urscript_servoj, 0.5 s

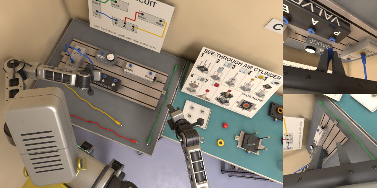R joints 45 73 -42 121 -95 54 -106, 459 -219 194, 50 52 -70, -33 -63 -70, 33. L joints 66 51 -80 123 -145 94 -86, 463 230 106, 55 26 -79, -43 90 0, 12. Torso joints 460. Base. Camera 151 -169 1182, 29 10 -95, 51 -86 6
servoj([0.7806, 1.2671, -0.7252, 2.1122, -1.6571, 0.9511, -1.8559]) # right
rq_move(178) # right
servoj([1.1494, 0.8932, -1.3966, 2.1535, -2.5291, 1.6439, -1.4944]) # left
rq_move(227) # left
set_torso([0.460])
set_base([0.000, 0.000, 0.0000])

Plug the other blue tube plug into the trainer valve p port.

servoj([1.1299, 0.8814, -1.4158, 2.1325, -2.5471, 1.6336, -1.4921]) # left
rq_move(255) # left
set_base([0.000, 0.000, -0.0001])
